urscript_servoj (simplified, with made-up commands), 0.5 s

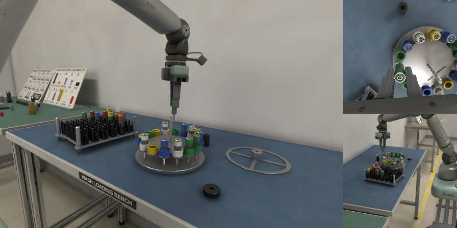R joints -32 27 -42 88 19 72 28, 567 19 154, 0 1 -100, -65 -76 0, 18. Torso joints 436. Camera 63 -293 243, 82 53 -21, 55 -84 3
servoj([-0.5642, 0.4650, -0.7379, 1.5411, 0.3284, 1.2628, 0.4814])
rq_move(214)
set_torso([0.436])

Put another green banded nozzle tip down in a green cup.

servoj([-0.5536, 0.4822, -0.7291, 1.5703, 0.3410, 1.2167, 0.4730])
rq_move(255)
